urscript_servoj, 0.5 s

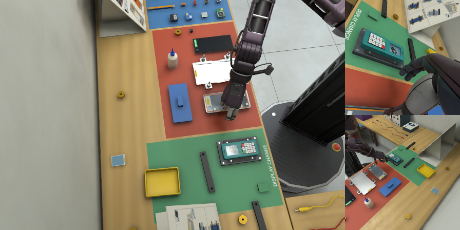R joints 55 113 -79 126 87 -28 2, 321 -392 75, 0 0 -100, 97 24 0, 59, tips 13 5 105, 20 77 106, 5 76 105, -9 34 55, -18 33 50. Torso joints 597. Base. Camera 729 -368 901, -31 -20 -93, -53 85 -1
servoj([0.9550, 1.9721, -1.3768, 2.1973, 1.5140, -0.4852, 0.0357])
rq_move(68)
set_thumb([0.013, 0.005, 0.105])
set_index([0.020, 0.077, 0.106])
set_middle([0.005, 0.076, 0.105])
set_ring([-0.009, 0.034, 0.055])
set_little([-0.018, 0.033, 0.050])
set_torso([0.597])
set_base([0.000, 0.000, 0.0000])

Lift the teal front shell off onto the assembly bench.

servoj([0.9739, 1.6416, -1.2086, 2.0769, 1.6182, -0.7144, -0.2019])
rq_move(58)
set_thumb([0.013, 0.002, 0.104])
set_index([0.020, 0.077, 0.105])
set_ring([-0.008, 0.034, 0.056])
